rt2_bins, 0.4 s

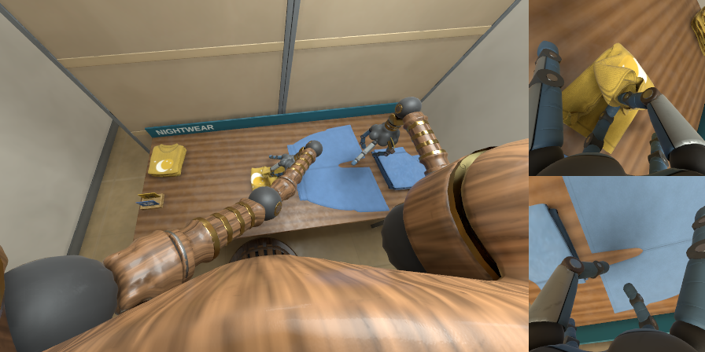R 547 -658 188, 0 0 -100, 87 49 0, 45, tips 0 -33 179, 146 0 157, 0 32 179, -146 0 158. L 542 -144 64, 0 64 -77, 1 77 64, 2, tips 0 15 177, 129 0 171, 0 -6 176, -127 0 172. Base. Camera 98 -17 969, 44 -7 -89, -16 -99 0

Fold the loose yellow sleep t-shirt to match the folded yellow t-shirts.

0 128 128 128 128 128 128 195 128 128 128 128 128 128 128 128 128 128 128 128 128 128 128 124 127 128 232 128 148 141 140 128 118 128 93 149 120 128 122 128 128 128
